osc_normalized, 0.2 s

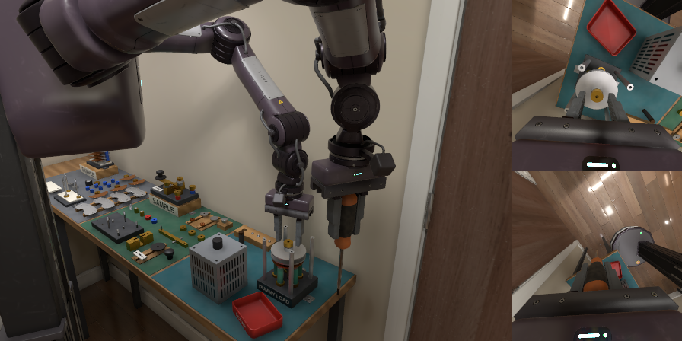R 431 -250 334, 0 0 -100, -100 -1 0, 29. L 456 26 153, 0 0 -100, -72 70 0, 42. Base. Camera 116 -721 647, 30 88 -36, 94 -33 -1

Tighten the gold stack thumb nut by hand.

[0.000, 0.000, 0.000, 0.000, 0.000, 0.000, 1.00, -0.012, 0.005, 0.064, 0.000, 0.000, 0.354, 0.24, 0.000, 0.000, 0.000]
